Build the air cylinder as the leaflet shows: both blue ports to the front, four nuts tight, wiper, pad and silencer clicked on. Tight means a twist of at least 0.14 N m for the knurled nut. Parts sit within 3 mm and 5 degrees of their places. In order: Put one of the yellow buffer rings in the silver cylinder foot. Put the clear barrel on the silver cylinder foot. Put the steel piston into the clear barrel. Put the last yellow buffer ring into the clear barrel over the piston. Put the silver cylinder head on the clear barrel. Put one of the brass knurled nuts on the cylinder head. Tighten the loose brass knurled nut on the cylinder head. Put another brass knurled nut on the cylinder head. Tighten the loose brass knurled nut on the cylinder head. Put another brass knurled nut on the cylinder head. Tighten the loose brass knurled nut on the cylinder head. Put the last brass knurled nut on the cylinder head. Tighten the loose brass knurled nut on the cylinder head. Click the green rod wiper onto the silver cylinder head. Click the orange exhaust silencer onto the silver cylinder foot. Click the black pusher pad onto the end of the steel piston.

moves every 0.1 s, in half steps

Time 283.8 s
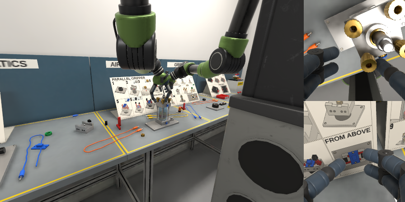C517 R521554503474575560592500540023t500480646i512519647m488520647e573499393 L510553436500600500600500510046t500535646i512472647m488472647e488494348

L473500478t500493499
L473500478t500491499
L482500478t500489499
L512498490t500488499
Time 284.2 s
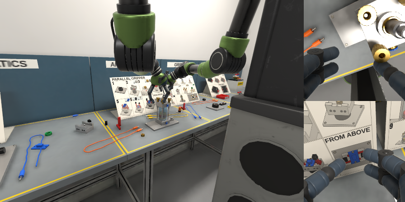C517 R521554503474575560592500540023t500480646i512519647m488520647e573499393 L507553433500600500600500509042t500532646i512472647m488472647e487495345

L539498508t500492499
L544498533t500499500
L526498551t500503500
L502496543t500505500
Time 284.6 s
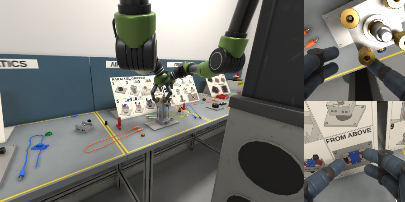C517 R521554503474575561592500540023t500480646i512519647m488520647e573499393 L512554436500600500600500509037t500527645i512472647m488472647e488494348

L483498521t500503500
L482500495
L488498478t500501500
L491498469
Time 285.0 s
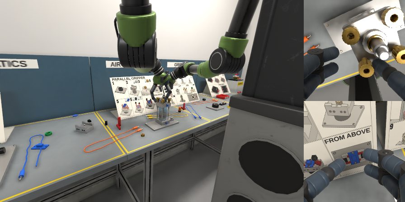C517 R521554504474575560592500540023t500480646i512519647m488520647e573499393 L511553439500600500600500510043t500533646i512472647m488472647e488493350

L488500466t500497500
L480500472t500494500
L473500478t500493499
L473500478t500491499
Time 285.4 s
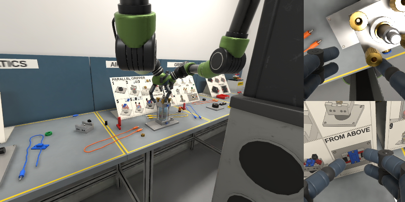C517 R522554503474575561592500540023t500480646i512519647m488520647e573499393 L509553434500600500600500510047t500536646i512472647m488472647e487495346

L482500478t500489498
L512500490t500488498
L539500506t500491498
L544498533t500499500
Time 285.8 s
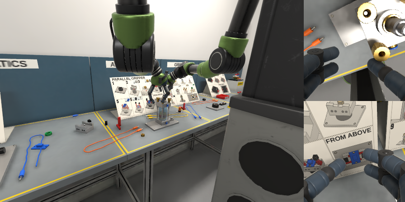C517 R521554503474575560592500540023t500480646i512519647m488520647e573499393 L509554433500600500600500510035t500524644i512472647m488472647e487495345

L526498551t500503501
L502496545t500506501
L484498523
L482500495t500502500
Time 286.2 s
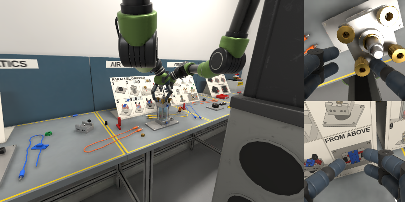C517 R521554503474575560592500540023t500480646i512519647m488520647e573499393 L512554439500600500600500510040t500529645i512472647m488472647e488492351

L487498477
L491498469t500499500
L488498466
L480498472t500494500
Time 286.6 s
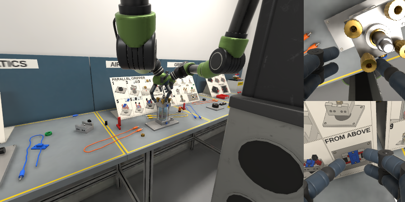C517 R521554503474575560592500540023t500480646i512519647m488520647e573499393 L510553436500600500600500510045t500535646i512472647m488472647e488494348

L473500478t500492499
L473500478t500491499
L482500478t500489498
L512500490t500488498
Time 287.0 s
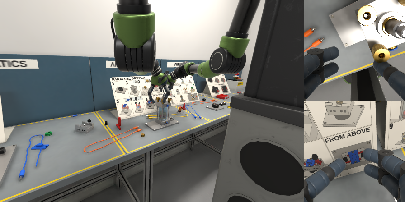C517 R521554503474575560592500540023t500480646i512519647m488520647e573499393 L507553433500600500600500509042t500531646i512472647m488472647e487495345

L539500506t500491498
L542498532t500498500
L526498551t500503501
L502496545t500506501
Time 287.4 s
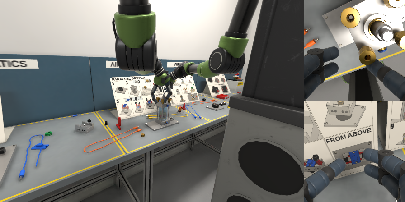C517 R521554503474575561592500540023t500480646i512519647m488520647e573499393 L512554436500600500600500509037t500526645i512472647m488472647e488494348

L484496525t500503500
L482500495t500502500
L488498478
L491498469
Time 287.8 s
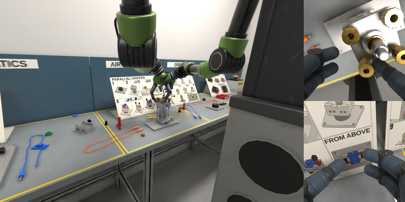C517 R521554504474575560592500540023t500480646i512519647m488520647e573499393 L511553439500600500600500510043t500532646i512472647m488472647e488493350

L488500466t500497500
L479500470t500494499
L473500476
L473500478t500491499
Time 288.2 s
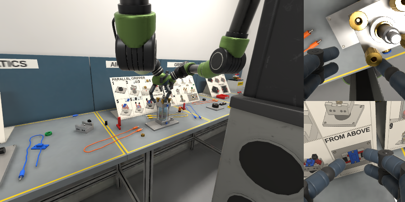C517 R522554503474575561592500540023t500480646i512519647m488520647e573499393 L509553434500600500600500510046t500536646i512472647m488472647e487495346

L482500480t500489499
L512498490t500489498
L540498501t500492498
L545498506t500498499
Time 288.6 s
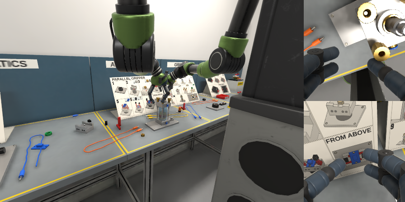C517 R521554503474575560592500540023t500480646i512519647m488520647e573499393 L509554433500600500600500510035t500525645i512472647m488472647e487495344

Lt500503501
Lt500505501
hold
hold
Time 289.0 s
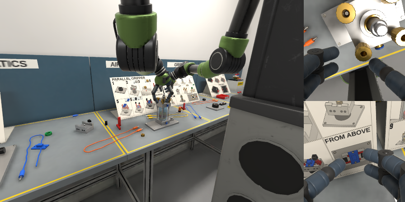C517 R521554503474575560592500540023t500480646i512519647m488520647e573499393 L513553434500600500600500510039t500528645i512472647m488472647e488495345

hold
hold
hold
L500498523
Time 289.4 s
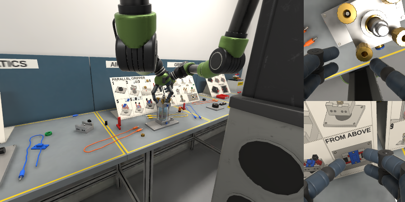C517 R521554503474575560592500540023t500480646i512519647m488520647e573499393 L513553434500600500600500510039t500529645i512472647m488472647e488495345

L498498544
L488498541
L480500518
R499498498 L483500492
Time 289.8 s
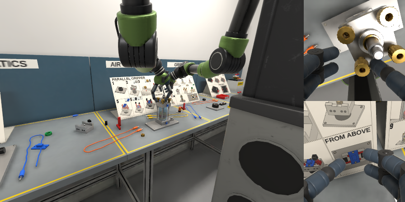C517 R521554503474575560592500540023t500480646i512519647m488520647e573499393 L512554439500600500600500510040t500529645i512472647m488472647e488492351

L490498478
L491498469
L487500466
L478500473t500495500
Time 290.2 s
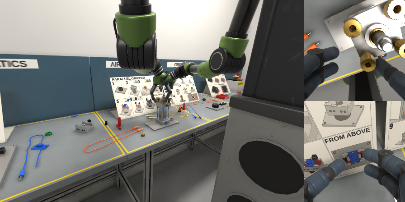C517 R521554503474575560592500540023t500480646i512519647m488520647e573499393 L510553436500600500600500510045t500534646i512472647m488472647e488494348

L471500479t500493499
L473500478t500491499
L483500478t500489498
L512498490t500488498
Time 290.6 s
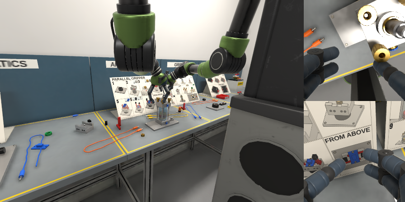C517 R521554503474575560592500540023t500480646i512519647m488520647e573499393 L507553433500600500600500509042t500531646i512472647m488472647e487495345

L541498507t500491498
L544498533t500499500
L526498551t500504501
L502496543t500506501
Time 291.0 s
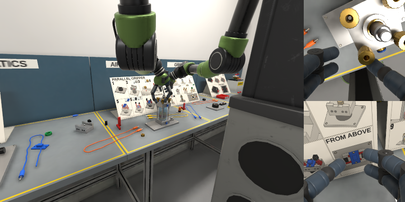C517 R521553503474575561592500540023t500480646i512519647m488520647e573499393 L512554436500600500600500509037t500526645i512472647m488472647e488494348

L483498521t500504501
L482500495t500502500
L488498478
L491498469
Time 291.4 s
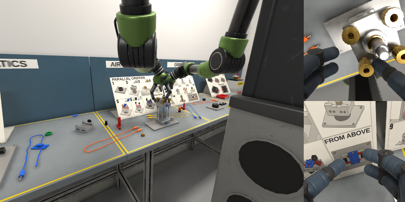C517 R521554504474575560592500540023t500480646i512519647m488520647e573499393 L511553439500600500600500510043t500532646i512472647m488472647e488493350

L488500466t500496500
L480500472
L473500478t500492499
L473500478t500491499
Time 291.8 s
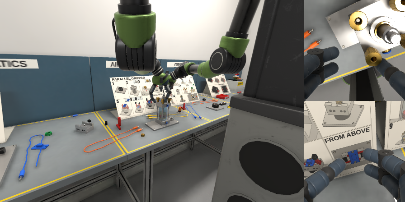C517 R522554503474575561592500540023t500480646i512519647m488520647e573499393 L509553434500600500600500510046t500536646i512472647m488472647e487495346

L482500478t500489498
L512498490t500488498
L539498508
L544498533t500499500
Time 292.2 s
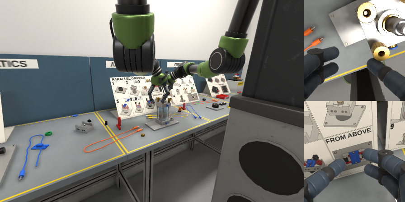C517 R521554503474575560592500540023t500480646i512519647m488520647e573499393 L509553433500600500600500510035t500524645i512472647m488472647e487495345

L526498551t500504501
L502496545t500506501
L484498523t500504500
L482500495t500502500
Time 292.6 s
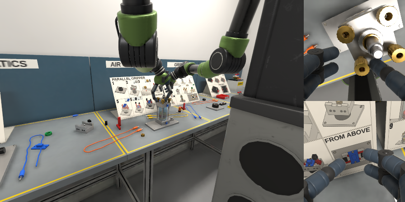C517 R522554503474575560592500540023t500480646i512519647m488520647e573499393 L512553439500600500600500510039t500529645i512472647m488472647e488492351

L489498476
L491498469t500499500
L488500466t500496500
L480500472
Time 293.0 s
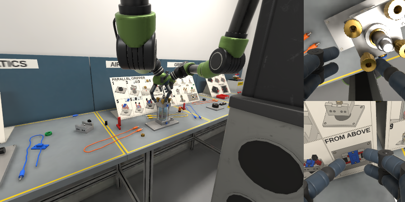C517 R521554503474575560592500540023t500480646i512519647m488520647e573499393 L510553436500600500600500510045t500534646i512472647m488472647e488494348

L473500478t500492499
L473500478
L482500478t500489498
L512498490t500489498
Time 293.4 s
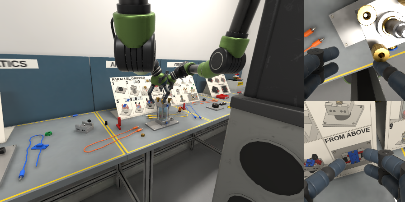C517 R521554503474575560592500540023t500480646i512519647m488520647e573499393 L507553433500600500600500509041t500531646i512472647m488472647e487495345

L539498508t500492498
L544498533t500499500
L526498551t500504501
L502496543t500506501
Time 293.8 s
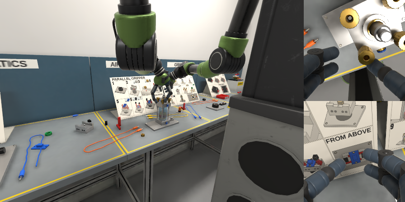C517 R521553503474575561592500540023t500480646i512519647m488520647e573499393 L512554436500600500600500509037t500526645i512472647m488472647e488494348

L483498521t500504501
L482500495t500502500
L490498478
L491498469t500498500
